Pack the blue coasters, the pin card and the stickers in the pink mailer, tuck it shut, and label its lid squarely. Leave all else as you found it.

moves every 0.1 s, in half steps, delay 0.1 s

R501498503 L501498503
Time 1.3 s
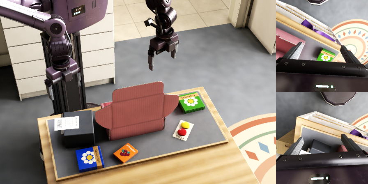C543 R433777548500600500576500564110e365675553 L528768582500600500577500564110e541682654

R499492502 L501494503
R498480503e506480499 L501480503e499484497
R500464504e507464497 L498462503e499466497
R501452503e506456499 L498452503e498458496
R498450503e502458501 L500452504e498458496
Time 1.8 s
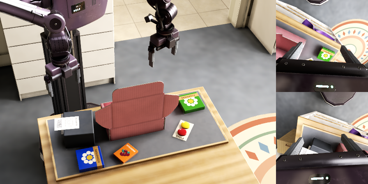C543 R433771548500600500576500564110e365671553 L528762582500600500577500564110e541678654

R499454502e506458499 L501456503e498460496
R501464503e509460497 L501464503e500464496
R501480503e512468493 L501480503e502474494
hold
hold
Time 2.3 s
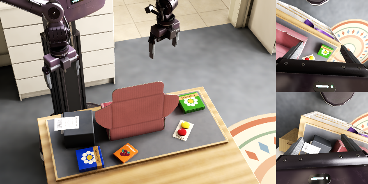C543 R433762548500600500576500564110e365661553 L528753582500600500577500564110e541668654

hold
hold
hold
R473484487497470491500 L508496510498532503500e492480509
R447472471495442482500 L518494516497562505500e493472522
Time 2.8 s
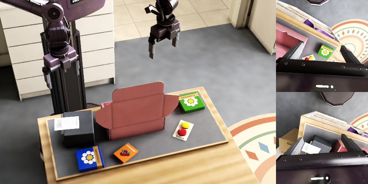C543 R432762547501600500574500567110e365660553 L528753582499600500579501561110e541668654

R452474479496442481500 L516492520495562504500e499484521
R468486494495454485500 L512494515496550502500e503496514
R481492497495460490500 L514498511498542503500e506506509
R485492497495462490500e462548518 L517498511498540503500
R487492499495462490500e464518529 L517498511496542502500
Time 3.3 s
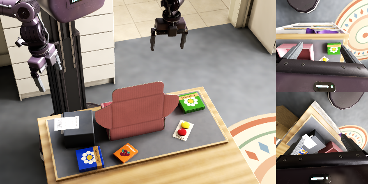C543 R423757543517599500534494594110e341678560 L532752586495600498599505514110e541664660

R488494504494458487500 L513496513493546503500
R491496511492452483500 L511494519493550503500
R494496513490450482500 L513494520493554503500
R500498514489444481500 L516496520492562502500
R514500516483428475500 L522498521489578502500e509506523
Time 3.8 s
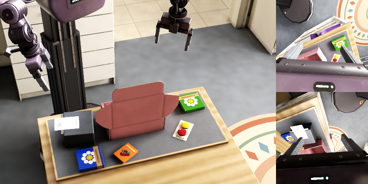C543 R421756544531595504489499599110e333677572 L537751589491599496594507466110e542663666

R525500521478414471500 L526496526486592503500e514514530
R536498526473410468500 L527496529482598503500e518520535
R545496526471412467500 L524496530480600501500e513514535
R551496528466412468500 L521498530478600500500e512516534
R554496527463412469500 L521498530475600498500e509514534
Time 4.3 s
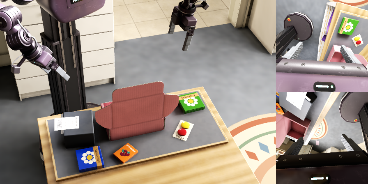C543 R430756550549585516425532558110e331676576 L543750596483598491531497405110e545666675

R556492527463414469500 L521496530473598497500e511518535
R558490528461416468500 L519496529472598496500e509516534
R558490528458416468500 L519500529471598493500e509520534
R553490525456418472500 L517500530469592492500e505518532
R545492519461428475500e545648434 L513500528473582494500e502512530
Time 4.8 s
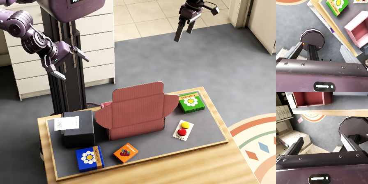C543 R446754557555578529427562471110e336687563 L549750604476596485442473423110e548671686

R538492515466436478500e557636444 L511500524474574493500e504518524
R535492516464434479500 L511500524473572490500e503518525
R538494515459430478500e574558452 L512500526469578489500
R539494513457426477500e570514455 L510500528467582488500e502518527
R538492508455422478500e563484457 L509502530465582487500e503524528
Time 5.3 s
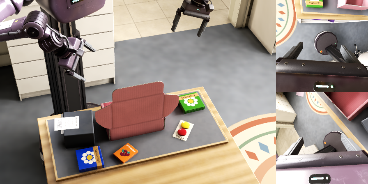C543 R459752560549579537487548413110e354716546 L553750611470593478405469500110e548677698

R532492502454422480500e560468462 L509502527465580484500e499516528
R528494494453424481500e555460466 L507500526465576484500e499518523
R519496489456428483500e551456473 L506500523466572486500e500522522
R515496484461434487500e543454478 L505502522469566485500
R510496485470450490500e531460489 L501500517475550487500
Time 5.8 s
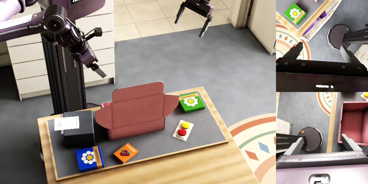C543 R467752558537587532556507417110e368705538 L556751618465589471428494569110e548683706

R503496492486476496500 L499498509487524494500
hold
hold
hold
hold
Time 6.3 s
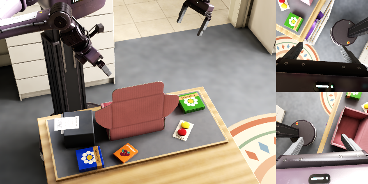C543 R467751557535588531565501424110e370702537 L556751619464588470435500576110e547683708

hold
R495498504 L495498504
hold
hold
hold
hold
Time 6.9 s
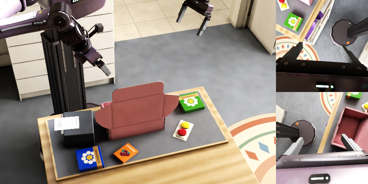C543 R467751557535588531564501424110e369702538 L555751619464588470435499576110e547683708

B504501493
B512503479
B522504462
B530505449
B535506440
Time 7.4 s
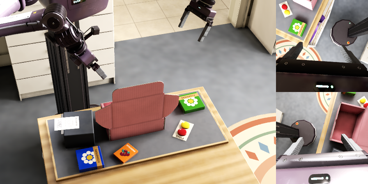C543 R463751551538588527558501418110e366702538 L557751605462588473442500581110e554683697

B538507435
B539507433
B538506436
B533505443
B526505453
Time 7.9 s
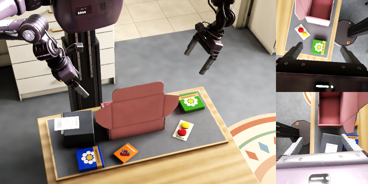C543 R451751529543588518536501407110e353702542 L555751558456588484464499593110e575683650

B519504466
B510502483
hold
hold
hold
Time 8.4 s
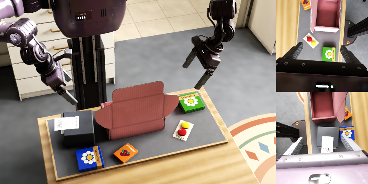C543 R445751523545588514528501404110e348702545 L551751543455588487472499596110e580684628

hold
hold
hold
hold
hold
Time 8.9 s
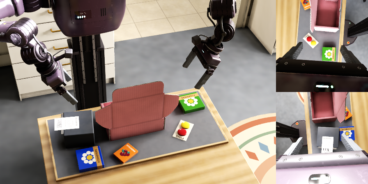C543 R446751522545588514528501404110e348702544 L551751543455588487472499596110e580683628

hold
hold
R505520470503522507494e516490486 L495540485503478495460e505522489
R511540435507544514500e531476475 L493582467507454493460e510544485
R511548424510556518500e538472470 L494598461508440491460e506536480
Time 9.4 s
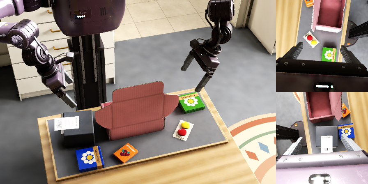C543 R446754518543590511516504401110e349701543 L551757541459590484461498592110e581685628

R508546429510562518500e544484469 L497598460509432487500
R503544436509564520500e549482468 L494598465509428487500
R501544443509566520500e557476467 L492596469508430488474
R501544446509566520500e562484466 L493580474505446489500
R505548448509564520500e572488466 L494562480503464492500
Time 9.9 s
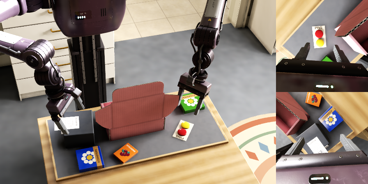C543 R448767499528596498456511411104e362695535 L550784530482595474414498551069e581692618

R509556456510564521500e581492467 L495534490500482496500
R517558463510564518500e589498469 L498510499
R531558477510564518500e604504472
R541558488509562520500e617506478
R541550495506548516500e601514487
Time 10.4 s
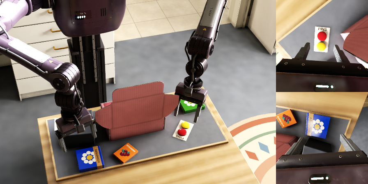C543 R454784489507600498411505454104e385693526 L549791528488596473409501541069e580693612

R534536498503532509500e577520495
R518520502502516504500
hold
hold
hold
